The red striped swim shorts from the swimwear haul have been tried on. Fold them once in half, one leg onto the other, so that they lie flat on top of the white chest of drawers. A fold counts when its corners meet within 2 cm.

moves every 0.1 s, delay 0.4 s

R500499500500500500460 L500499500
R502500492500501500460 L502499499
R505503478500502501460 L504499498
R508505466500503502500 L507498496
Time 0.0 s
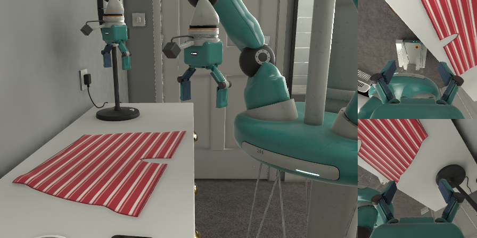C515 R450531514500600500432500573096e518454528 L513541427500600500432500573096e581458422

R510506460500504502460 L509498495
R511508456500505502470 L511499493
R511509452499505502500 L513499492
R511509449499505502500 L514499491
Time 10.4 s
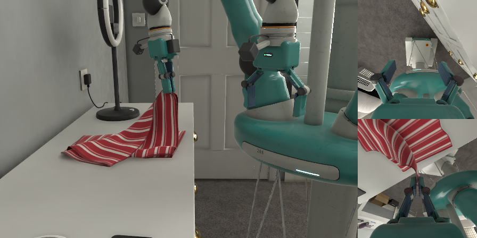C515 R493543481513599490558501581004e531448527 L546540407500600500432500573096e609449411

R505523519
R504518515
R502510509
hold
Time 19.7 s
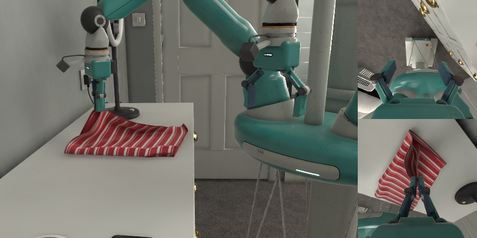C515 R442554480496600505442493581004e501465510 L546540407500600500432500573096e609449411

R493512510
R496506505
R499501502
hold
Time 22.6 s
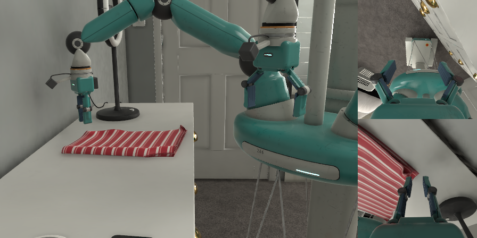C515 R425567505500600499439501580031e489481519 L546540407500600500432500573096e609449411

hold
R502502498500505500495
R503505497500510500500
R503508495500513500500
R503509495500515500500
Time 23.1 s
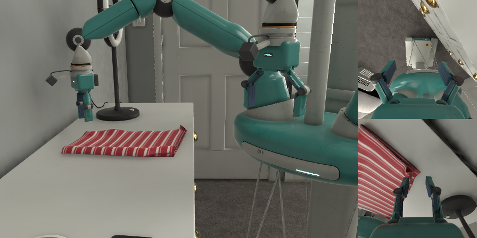C515 R425566504500600500439500580041e490480519 L546541407500600500432500573096e609449411

R503509495500515500500
R503508496500513500500
R503509497500510500500
R502511498500507500500
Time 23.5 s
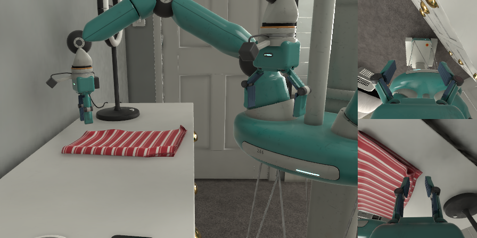C515 R426568503500600500450500586036e490481518 L546540407500600500432500573096e609449411

R501512499
R501511500500501500489
R501507498
R502502496500500501479
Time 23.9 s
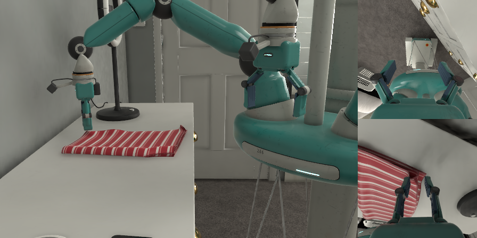C515 R427573501500600500467500594036e489482517 L546540407500600500432500573096e609449411

R502500495
R502500495501500500490
R502501494500500499493
R502501495500499500495
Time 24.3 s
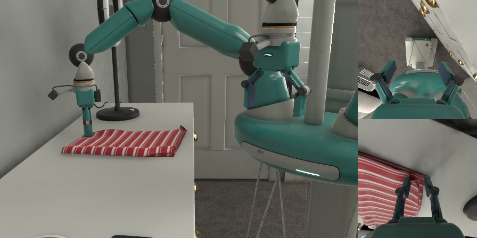C515 R427577500500600500470500595031e488484517 L546540407500600500432500573096e609449411

R502500497500499500500
hold
hold
R500500499
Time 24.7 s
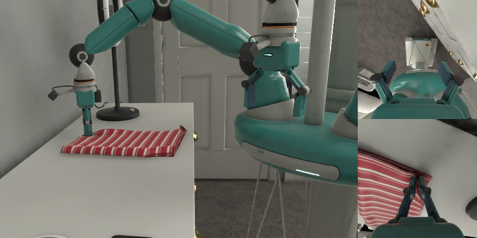C515 R428577498500600500471500596006e488483516 L546541407500600500432500573096e609449411

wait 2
R503489494
R506478489
R508469485
R508465484
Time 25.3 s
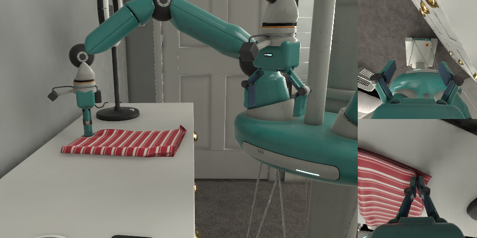C515 R428577497500600500470500595004e488483516 L546540407500600500432500573096e609449411

R508462483
R509462482
R508464483
R507469485
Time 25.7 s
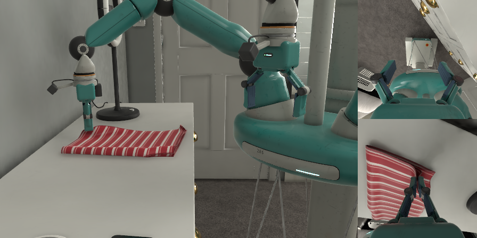C515 R430570493500600500470500595004e491479514 L546541407500600500432500573096e609449411

R506475488
R505480491
R503488495
hold
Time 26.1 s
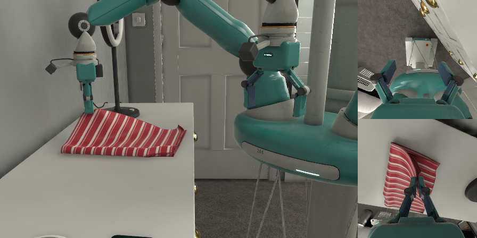C515 R434554486500600500470500595004e496471512 L546541407500600500432500573096e609449411

hold
hold
hold
hold
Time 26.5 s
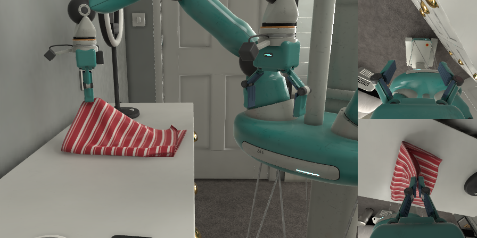C515 R436546481500600500470500595004e499468511 L546541407500600500432500573096e609449411

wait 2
R496499508501500500500
R491501516502500501500
R489507520505500502500
R489512520507500502500
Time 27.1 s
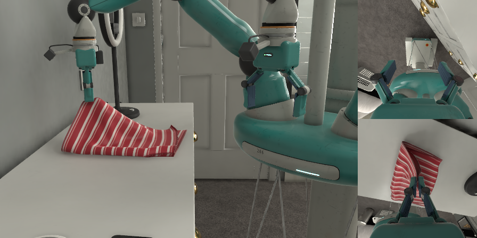C515 R435546481500600500470500595004e498469511 L546541407500600500432500573096e609449411

R491518519509501502500
R493523518509501503500
R496526515509500503500
R497524513509500503500
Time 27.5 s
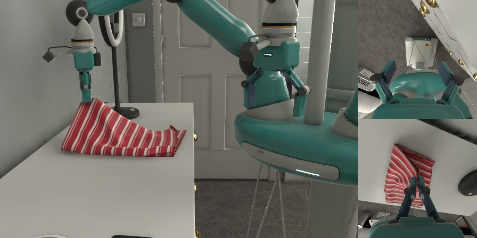C515 R432549488498600505470495595004e497470512 L546540407500600500432500573096e609449411

R498522510508500503500
R499518507506500503500
R500515506504500501500
R500511505503500501500
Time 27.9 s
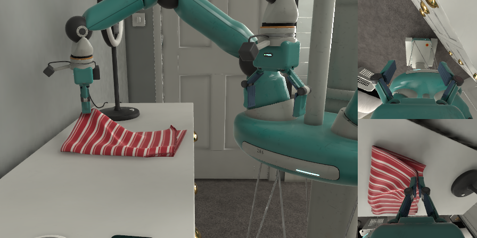C515 R429559495495598518471481594004e494474511 L546540407500600500432500573096e609449411

R499506503
hold
hold
hold
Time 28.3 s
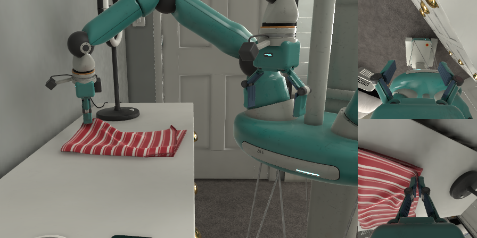C515 R428567498493596526472473592004e491478510 L546540407500600500432500573096e609449411

hold
R499507503
R498515506
R498518508
R498515507
R499509505
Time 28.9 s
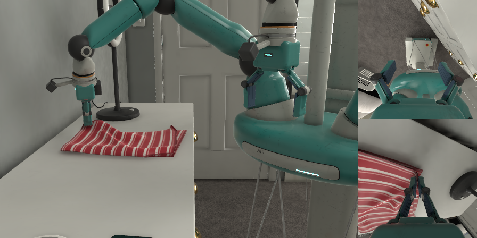C515 R428568498492596527472472592004e491479509 L546541407500600500432500573096e609449411

R499502503500500500514
R499499504
R499498505
R498498507
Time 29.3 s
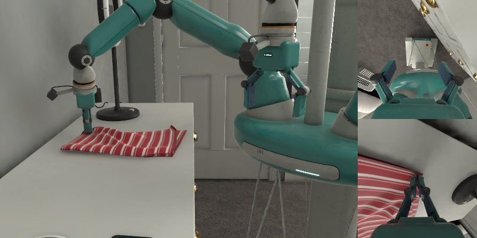C515 R427576501492596527472472592004e488482510 L546541407500600500432500573096e609449411

R497498509
R496501511
R496502511
R497502510
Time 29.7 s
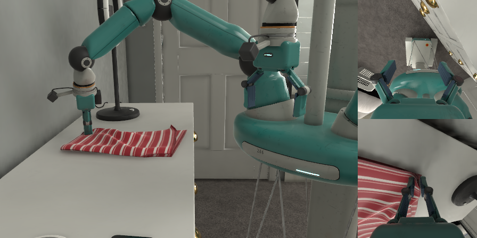C515 R426576503492596527472472592018e488483511 L546541407500600500432500573096e609449411

R497499509
R498491506
R500481502500500500522
R504474496
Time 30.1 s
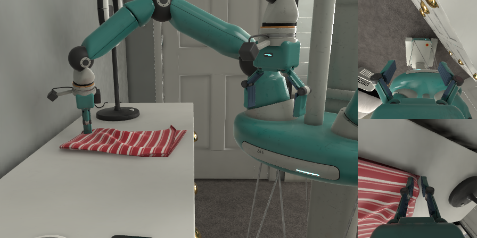C515 R425577507492596527472472592018e487484513 L546540407500600500432500573096e609449411

R507473492
R505482494
hold
hold
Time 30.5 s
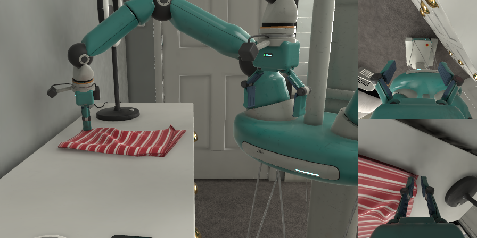C515 R424573509492596526472472592018e488482514 L546541407500600500432500573096e609449411

hold
R501499500
hold
hold
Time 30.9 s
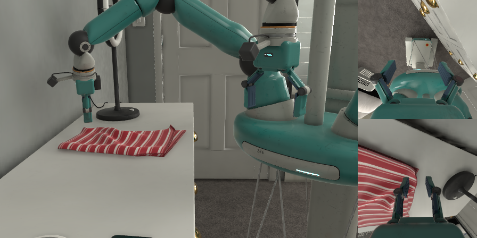C515 R426566507492596526472472592040e491478514 L546541407500600500432500573096e609449411

hold
R499502501496500499492
R497505501492501498500
R496508502489502497500
R497509502488502497500
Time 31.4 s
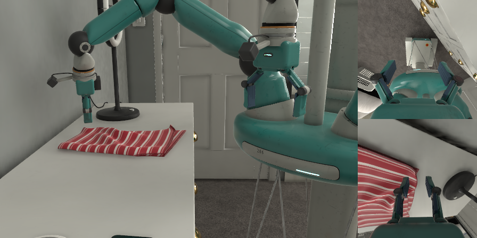C515 R426566507492596526472472592040e491478514 L546541407500600500432500573096e609449411

R498508501488502497500
R498508501489502498500
R498509501492501498500
R499510501495501499500
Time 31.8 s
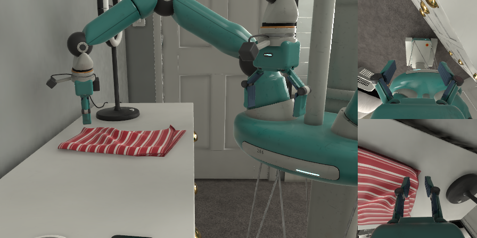C515 R425568507495598517473482594033e490480516 L546540407500600500432500573096e609449411

R500511501
R501510500499500500490
R501505499
R501501498500500500481
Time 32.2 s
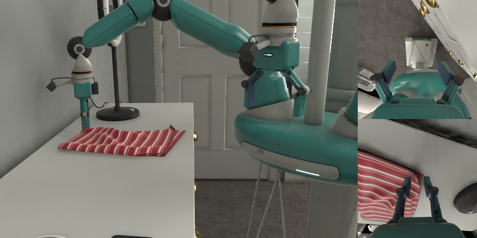C515 R424573507499600502475498597032e488483519 L546540407500600500432500573096e609449411

R502499497
R502499497500500500490
R501499497500500500493
hold
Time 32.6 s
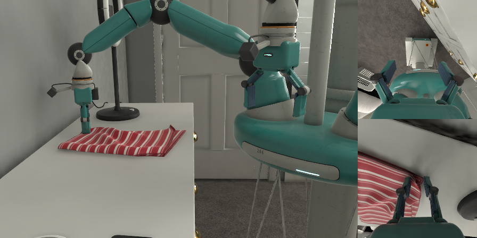C515 R424577507500600500475500597029e487486520 L546541407500600500432500573096e609449411

R500499499
hold
hold
hold
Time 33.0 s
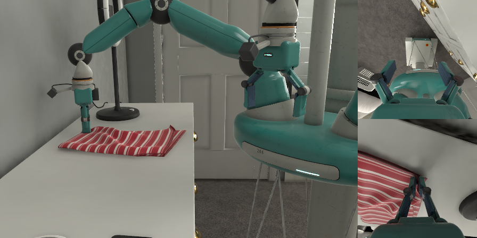C515 R424577506500600500475500597005e487485519 L546541407500600500432500573096e609449411

R503489495
R505480489
R505473485
R506471484
R506469484
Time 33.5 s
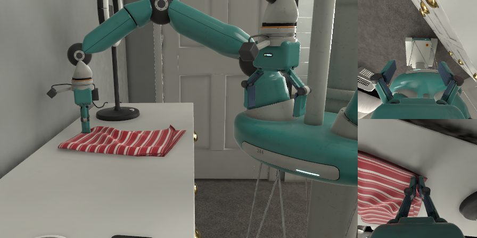C515 R424577505500600500475500597005e487485519 L546541407500600500432500573096e609449411

R507467483
R507466482502500500500
R506466483503500501500
R504467490504500501500
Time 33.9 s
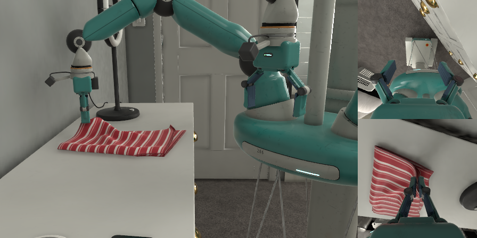C515 R427566499500600500475500597005e490480517 L546541407500600500432500573096e609449411

R500469501504500501500
R495483515504500501500
R491501526504500501500
R491517527504500500500
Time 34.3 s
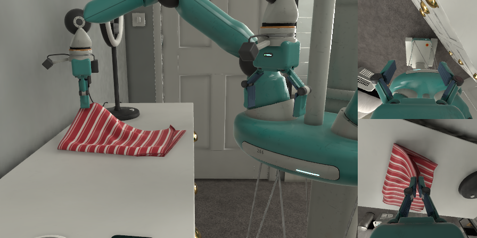C515 R429552491498600503475497597005e494473514 L546541407500600500432500573096e609449411

R493526523504500501500
R496530518504500501500
R497531515504500501500
R497528511504500501500
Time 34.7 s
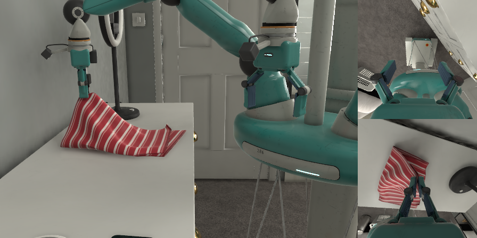C515 R427548499497600509475491596005e495472514 L546540407500600500432500573096e609449411

R498524508503500501500
R499519506502500501500
R500515505
R500508503
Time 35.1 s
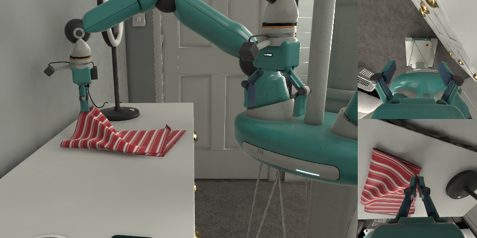C515 R425561506496599515475485596005e492477516 L546540407500600500432500573096e609449411

hold
hold
hold
R501507503
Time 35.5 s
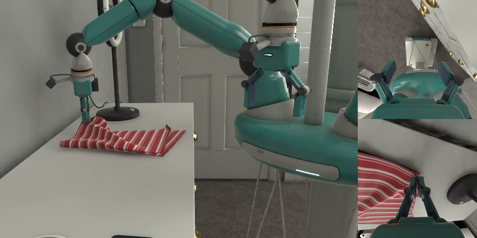C515 R424569508496598517475482595005e489481516 L546540407500600500432500573096e609449411

R502515505
R501517507
R500512508
R500506506
R500501503500500500512
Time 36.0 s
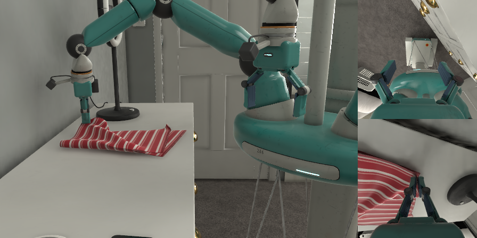C515 R424570509495598517475482595005e489481516 L546540407500600500432500573096e609449411

hold
hold
hold
hold
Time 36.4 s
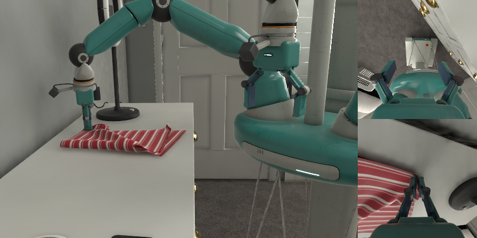C515 R424576512496598517475482595005e488484518 L546541407500600500432500573096e609449411

hold
R501498500
R501493500
R501487500500500500507
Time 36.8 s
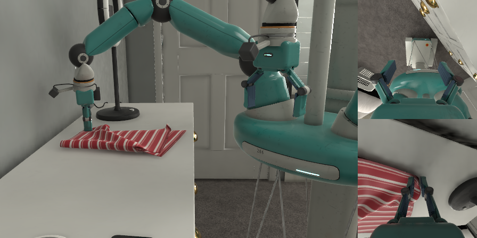C515 R424576512496598517475482595017e487484518 L546541407500600500432500573096e609449411

R501480498
R501476497500500500523
R501478497
R501484498
R500491499
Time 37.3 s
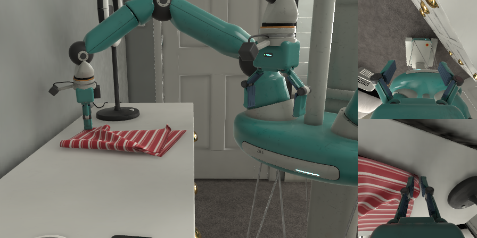C515 R424574512496598517475482595017e488482518 L546541407500600500432500573096e609449411

hold
hold
hold
R511494498498506499503
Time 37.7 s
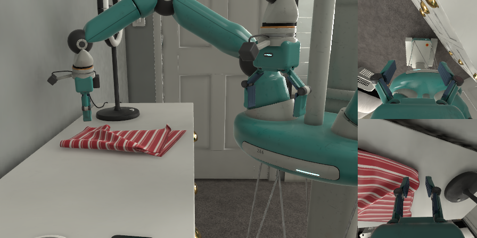C515 R425566510496598517475482595040e491479517 L546541407500600500432500573096e609449411

R522488495497512497500
R529485493496515496500
R531486493496516496500
R534489496496517495500
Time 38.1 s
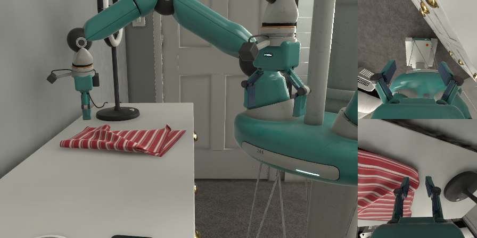C515 R425565510496598517476482596040e491479517 L546541407500600500432500573096e609449411

R537491497495517495500
R538494499495517495500
R538495500495517495500
R536496501495518494500
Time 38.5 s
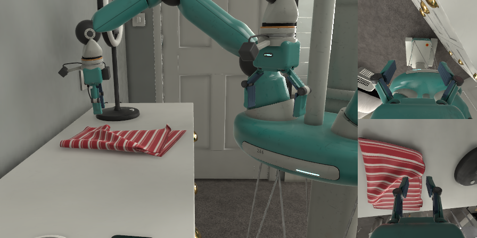C515 R437560507504599512498489599043e496472519 L546541407500600500432500573096e609449411

R535497501495518494500
R534497501495518495500
R534497501496517495500
R534498501496517495500
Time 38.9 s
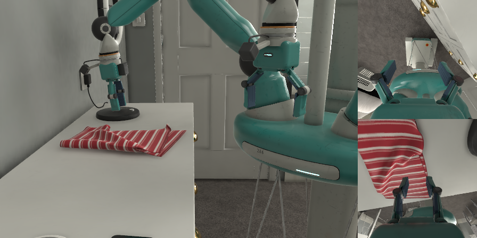C515 R453558507513599502522495597043e504464523 L546540407500600500432500573096e609449411

R534500501495517495500
R531503502495516495500
R528505502496515495500
R523505501497513496500
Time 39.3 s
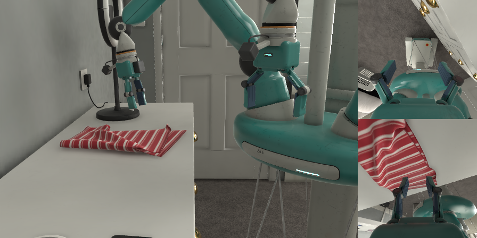C515 R468557507519598491547498588043e512458528 L546540407500600500432500573096e609449411

R519505501497510498500
R517504501498505499500
R515503501499502499500
R509502500
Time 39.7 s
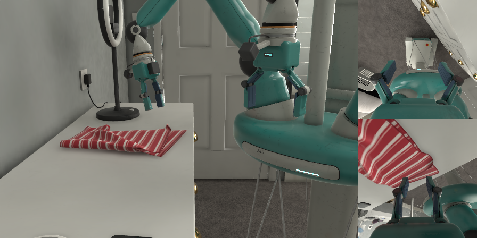C515 R481559508522595480566500575043e519455531 L546540407500600500432500573096e609449411

hold
hold
hold
R505508508
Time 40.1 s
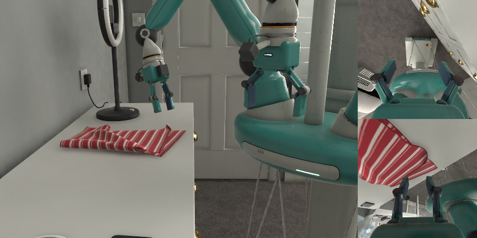C515 R488561508522594476572500570043e522453533 L546540407500600500432500573096e609449411

R509518516
R510522519
R509521518
R507519513
R505518508501500500500
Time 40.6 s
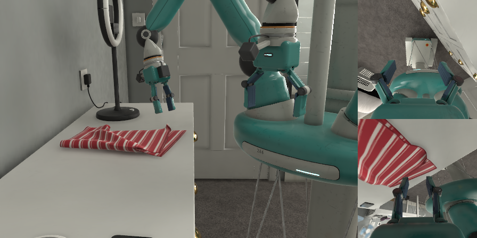C515 R488563509522595476572500570043e522453533 L546540407500600500432500573096e609449411

R502515504
R500511501501500500487
R498505498
R496501496500500500474
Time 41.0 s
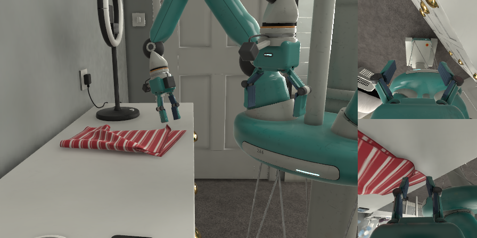C515 R492572516523594476572501570043e518457536 L546540407500600500432500573096e609449411

R495499495
R495499495500500500467
R495499495
R496499496
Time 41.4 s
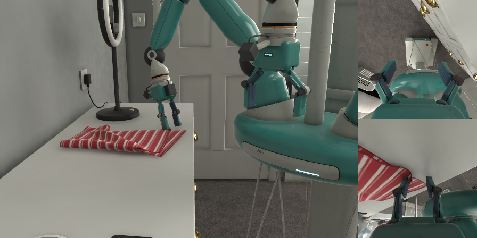C515 R492578517523595477572500570042e514460536 L546540407500600500432500573096e609449411

R497499498
hold
hold
hold
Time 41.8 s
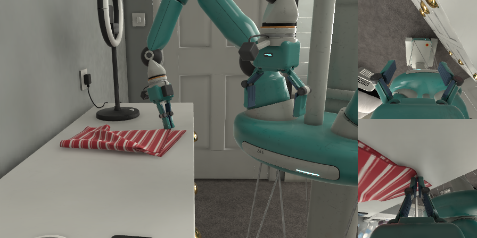C515 R490578514523595477572500570003e512460535 L546540407500600500432500573096e609449411

R502488498499501500500
R503478497499502500500
R505471496499503500500
R506469495499503499500
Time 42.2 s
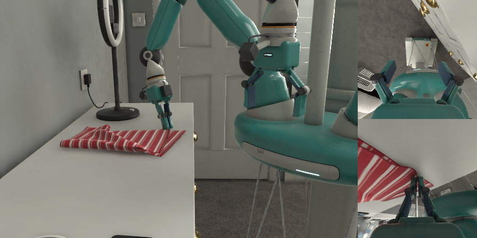C515 R489578514523595477572500570003e512461535 L546540407500600500432500573096e609449411

R510474495499504499500
R515482496499504499500
R516497498499503499500
R513510500499502499500
